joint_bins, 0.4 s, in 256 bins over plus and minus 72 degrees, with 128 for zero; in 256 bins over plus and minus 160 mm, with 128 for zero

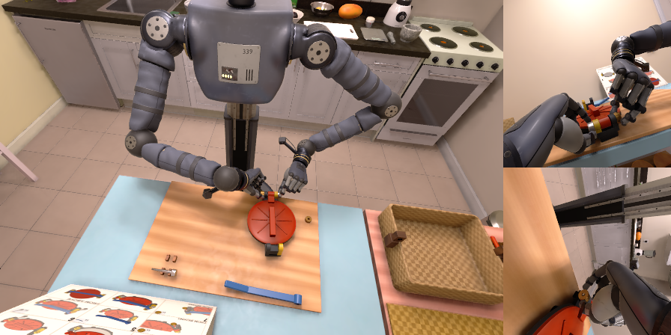R joints 40 15 -71 95 83 -78 -134, 330 101 46, 12 64 -76, -98 -4 -19, 9, tips 11 30 123, 18 64 125, 6 43 65, -10 42 59, -22 41 53. L joints 7 63 -87 116 -92 -64 149, 324 174 45, 62 -47 -63, -72 -3 -69, 8, tips 16 -31 124, 16 -63 125, 7 -44 67, -10 -40 59, -22 -40 54. Torso joints 815. Camera 811 55 770, -64 1 -77, -5 100 5

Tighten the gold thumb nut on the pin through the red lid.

125 135 114 154 79 142 141 0 132 151 119 131 107 119 128 128 128 128 128 127 129 127 127 135 139 133 146 174 152 113 0 130 110 121 130 144 122 128 128 127 128 128 127 129 128 128 128
